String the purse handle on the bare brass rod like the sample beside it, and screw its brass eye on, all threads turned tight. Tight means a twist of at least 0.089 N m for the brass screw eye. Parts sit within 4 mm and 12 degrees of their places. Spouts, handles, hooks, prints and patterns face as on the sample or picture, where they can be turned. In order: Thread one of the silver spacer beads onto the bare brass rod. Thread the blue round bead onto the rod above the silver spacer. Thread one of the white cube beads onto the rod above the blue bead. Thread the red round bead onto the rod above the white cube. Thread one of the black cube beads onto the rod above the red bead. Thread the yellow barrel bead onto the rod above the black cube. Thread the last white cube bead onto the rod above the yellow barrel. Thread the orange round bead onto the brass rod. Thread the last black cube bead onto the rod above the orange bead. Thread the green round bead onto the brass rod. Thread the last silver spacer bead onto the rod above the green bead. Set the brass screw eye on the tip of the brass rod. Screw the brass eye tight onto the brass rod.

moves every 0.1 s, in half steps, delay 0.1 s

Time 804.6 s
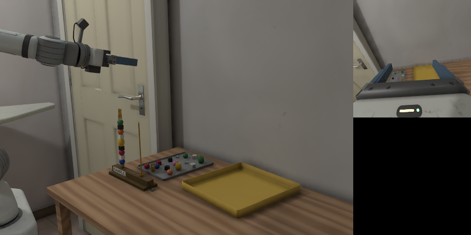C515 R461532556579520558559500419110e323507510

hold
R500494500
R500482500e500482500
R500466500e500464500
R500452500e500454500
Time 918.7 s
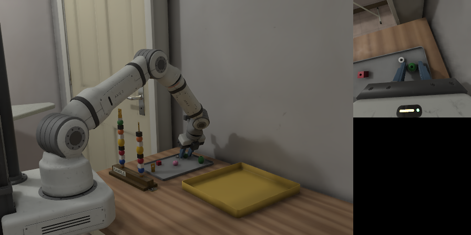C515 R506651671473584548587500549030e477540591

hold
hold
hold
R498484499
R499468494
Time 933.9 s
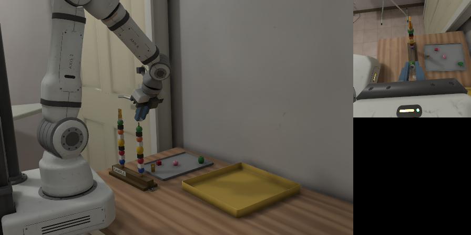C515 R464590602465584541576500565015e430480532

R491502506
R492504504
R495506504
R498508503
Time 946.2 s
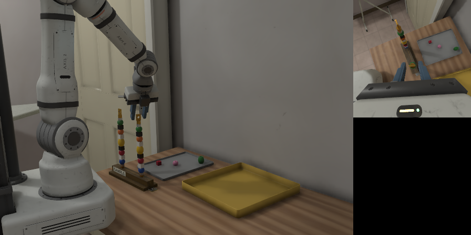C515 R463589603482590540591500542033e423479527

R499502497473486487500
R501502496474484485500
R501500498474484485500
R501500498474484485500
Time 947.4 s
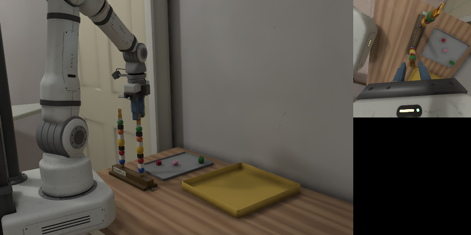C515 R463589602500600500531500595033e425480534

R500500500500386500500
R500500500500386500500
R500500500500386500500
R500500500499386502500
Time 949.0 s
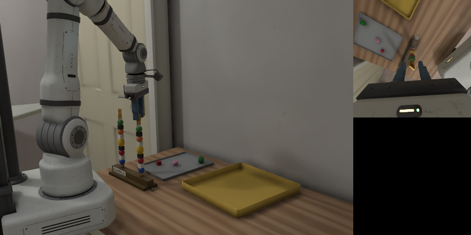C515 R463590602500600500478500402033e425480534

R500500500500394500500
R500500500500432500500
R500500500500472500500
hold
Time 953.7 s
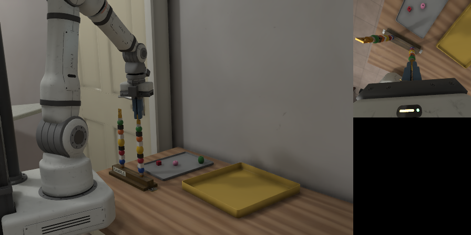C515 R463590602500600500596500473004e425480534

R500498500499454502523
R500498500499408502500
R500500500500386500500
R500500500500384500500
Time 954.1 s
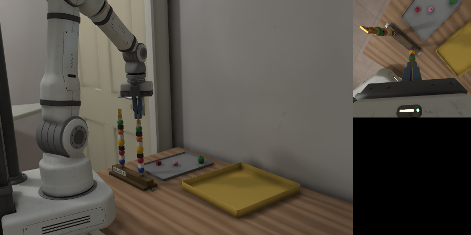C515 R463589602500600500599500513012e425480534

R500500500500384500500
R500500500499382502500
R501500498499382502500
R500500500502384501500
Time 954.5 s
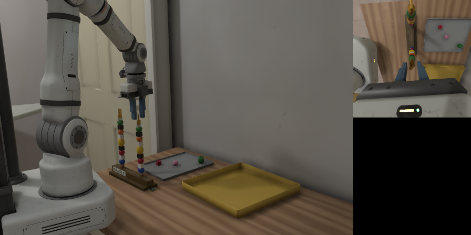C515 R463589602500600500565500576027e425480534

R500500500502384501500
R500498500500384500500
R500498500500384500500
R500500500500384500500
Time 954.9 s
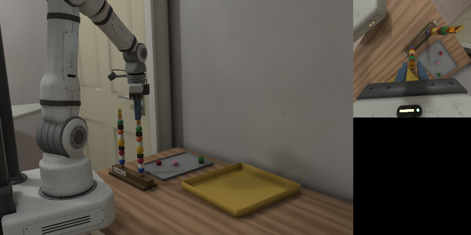C515 R463589602500600500489500599027e425480534

R500500500500382500500
R500500500500382500500
R500500500500384500500
R501500498500384500500
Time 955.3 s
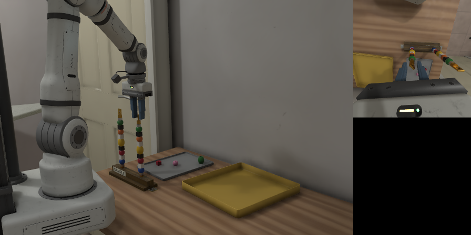C515 R463589603500600500419500559027e425480534

R500500500500384500500
R500500500500384500500
R500500500500382500500
R500498500500382500500
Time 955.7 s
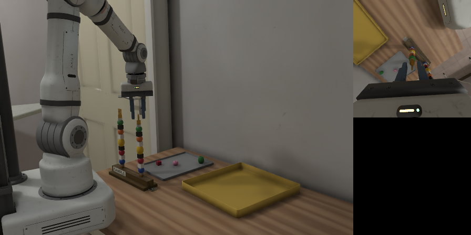C515 R463590602500600500402500480027e425480534

R500498500500384500500
R500500500500384500500
R500500500500384500500
R500500500500384500500
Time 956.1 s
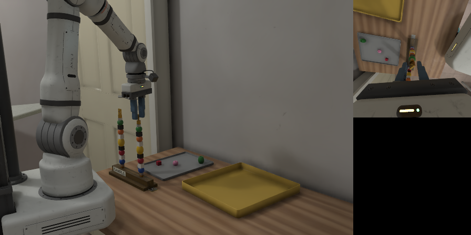C515 R463589602500600500457500410027e425480534

R500500500500384500500
R500500500500382500500
R500500500500382500500
R500500500502390501500
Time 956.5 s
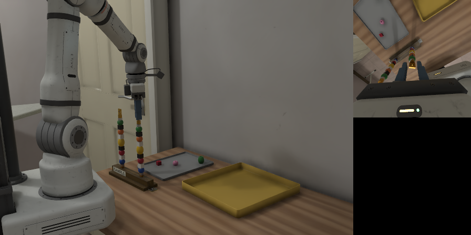C515 R463589602500600500528500404027e425480535

R498500499502430501500
R500498500500472500500
R500498500
R500500500500500500474
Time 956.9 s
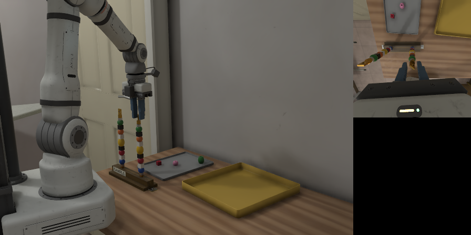C515 R463589602500600500573500431027e425480534

hold
hold
hold
hold
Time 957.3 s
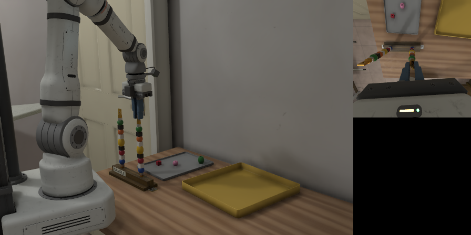C515 R463589602500600500572500431004e425480534

hold
R500500500500508500500
R500500500500546500500
R500500500500588500500
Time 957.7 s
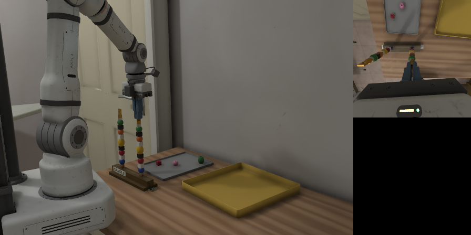C515 R463589602500600500571500430003e425480534

R500500500500612500500
R500500500500616500500
R500500500500616500500
R500500500500616500500
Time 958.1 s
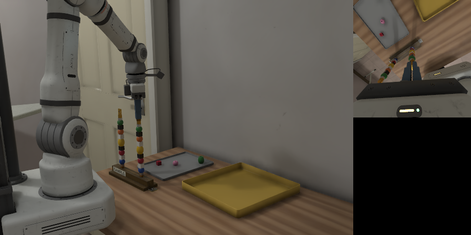C515 R463590602500600500509500400003e425480534

R500500500500616500500
R500500500500616500500
R500500500500618500500
R500498500499618502500
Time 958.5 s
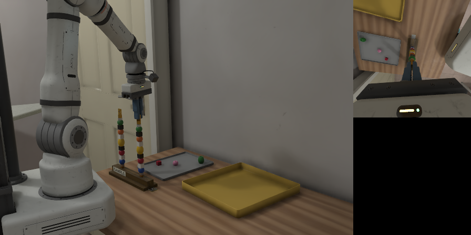C515 R463590602500600500426501433003e425480534

R500498500499616502500
R500500500500616500500
R498500499500616500500
R500498500500618500500
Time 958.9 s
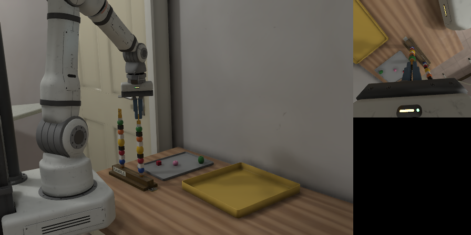C515 R463590602500600500400500510003e425480534

R500498500499618502500
R500498500499616502500
R498500499500616500500
R498500499500616500500
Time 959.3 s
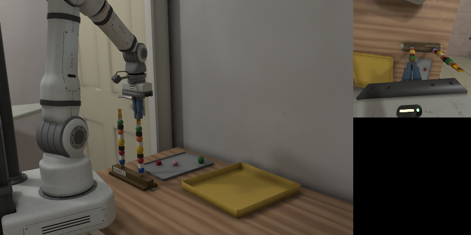C515 R463589602500600500440500580003e425480534

R500498500499616502500
R500498500499618502500
R500498500500618500500
R498500499500616500500
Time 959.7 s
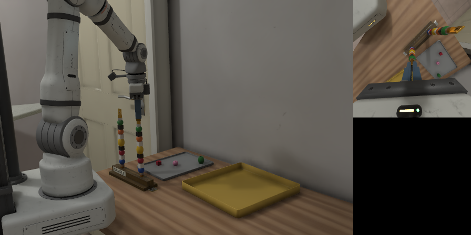C515 R463590602500600500508500600003e425480534

R500500500500616500500
R500500500500616500500
R500498500500618500500
R500498500500618500500
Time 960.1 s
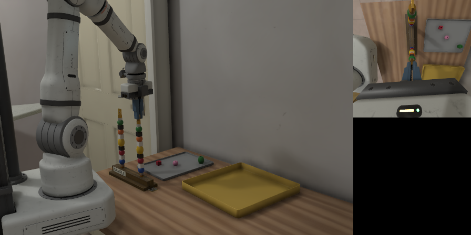C515 R463590602500600500579500562003e425480534

R500498500500616500500
R500498500500608500500
R500498500500570500500
R500498500500530500500
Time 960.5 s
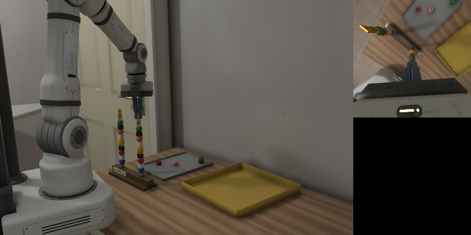C515 R463590602500600500598500478003e425480534

hold
hold
R498500499500452500524
R498500499500406500500
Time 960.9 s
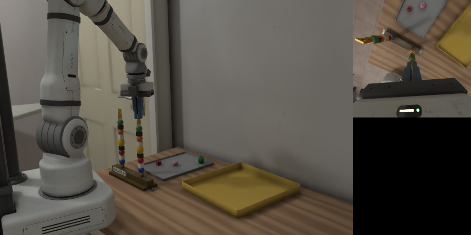C515 R463589602500600500596500472003e425480535

R500500500500384500500
R500498500500384500500
R500500500500384500500
R500500500499384502500
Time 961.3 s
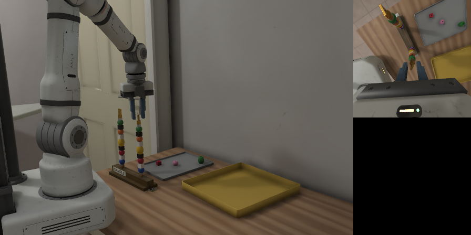C515 R463589602501600500585500552027e425480534

R500500500499384502500
R500500500502384501500
R498500499502384501500
R500498500500382500500
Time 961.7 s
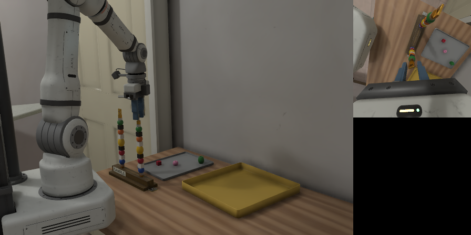C515 R463590602500600500520500598027e425480534

R502500501500382500500
R500500500500384500500
R499500497500384500500
R500498500500384500500
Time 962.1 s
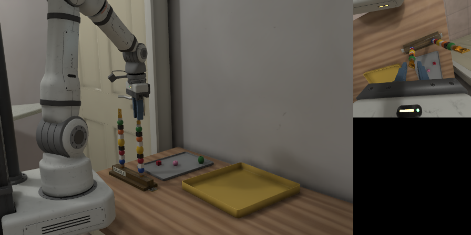C515 R463590602500600500450500586027e425480534

R500500500500384500500
R500500500500384500500
R500500500500382500500
R500498500500382500500
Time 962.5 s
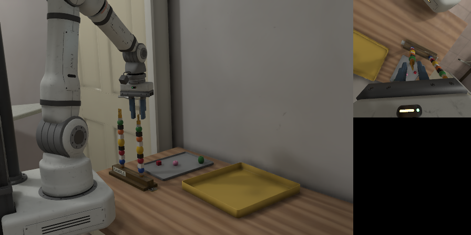C515 R463590602500600500401500511027e425480534

R500500500500384500500
R500500500500384500500
R500500500500384500500
R500500500500382500500
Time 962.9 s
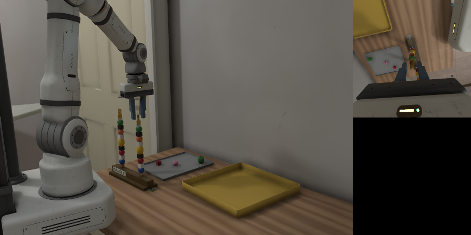C515 R463590602500600500418500442027e425480534

R500500500500382500500
R500500500500384500500
R500500500500384500500
R500498500500384500500
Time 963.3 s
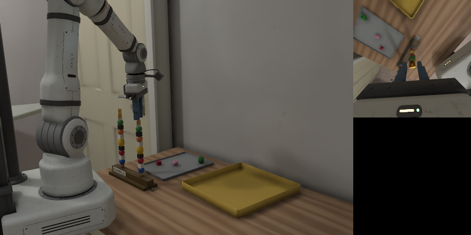C515 R463590602500600500487500401027e425480534

R500498500500384500500
R500500500500390500500
R500500500500428500500
hold
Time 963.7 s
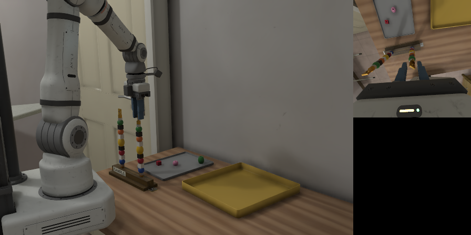C515 R463590602501600500569500427027e425480534

hold
R500500500500500500473
hold
hold
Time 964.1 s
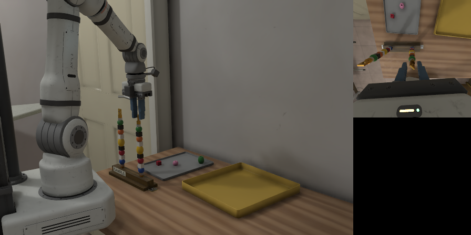C515 R463589602501600500572500431027e425480534

hold
hold
hold
R500500500500508500500
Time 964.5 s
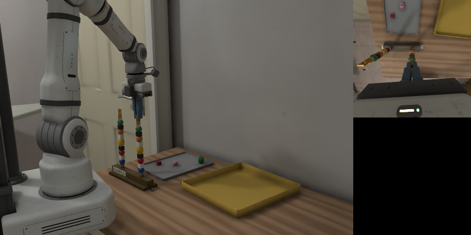C515 R463589602501600500572500431004e425480534

R500500500500546500500
R500500500500588500500
R500500500500612500500
R500500500500616500500
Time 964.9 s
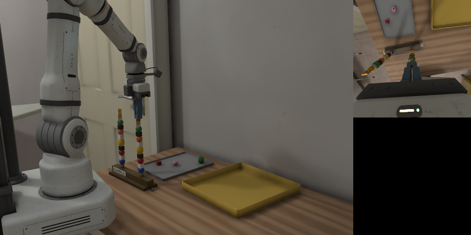C515 R463589602500600500548500412003e425480534

R500500500500616500500
R500500500500616500500
R500500500500616500500
R500500500500618500500
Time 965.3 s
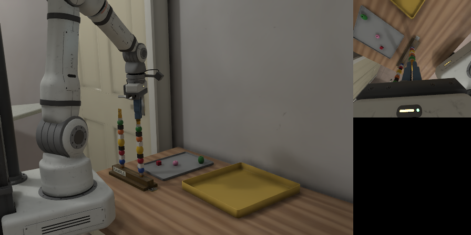C515 R463590602500600500468500405003e425480534

R500500500500618500500
R500500500500616500500
R500500500500616500500
R500500500500616500500
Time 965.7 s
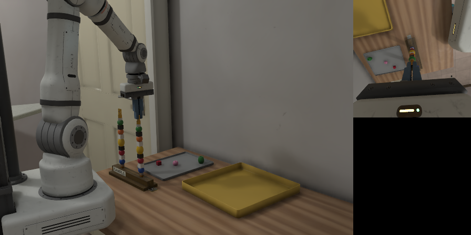C515 R463590602500600500409500459003e425480534

R500500500500618500500
R500500500500618500500
R500500500500616500500
R500498500500616500500
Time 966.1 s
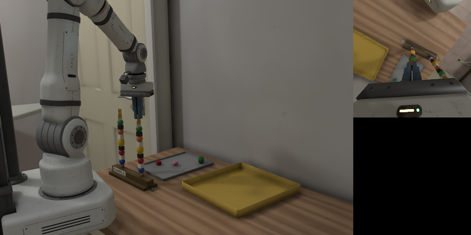C515 R463590602500600500413500549003e425480534

R498498499500616500500
R498498499500616500500
R500500500500616500500
R500500500499618502500
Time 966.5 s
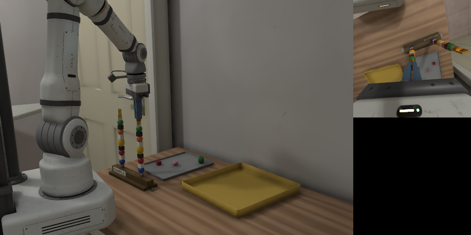C515 R463590602500600500477500597003e425480534

R500500500499618502500
R498498499500616500500
R498498499500616500500
R500498500500616500500
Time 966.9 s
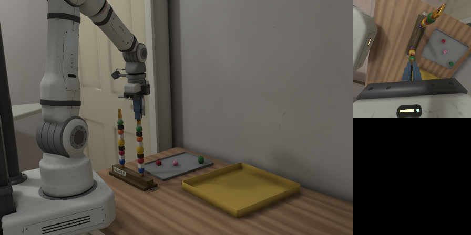C515 R463590602500600500556500583003e425480534

R500500500500618500500
R500500500500618500500
R500498500500616500500
R500498500500608500500
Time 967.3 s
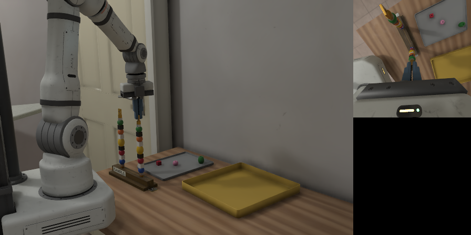C515 R463590602500600500597500524003e425480534

R500498500500572500500
hold
hold
hold
